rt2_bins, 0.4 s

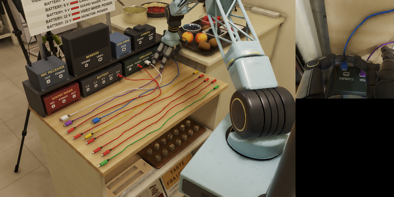R 709 -594 44, 6 -7 -100, 19 98 -6, 0, tips 0 -13 158, 30 111 168, 0 8 161, -30 111 168. Camera -55 687 832, 48 -66 -59, -81 -59 0

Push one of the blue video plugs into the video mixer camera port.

0 127 126 128 128 128 128 255 128 128 128 128 126 130 128 128 128 128 126 129
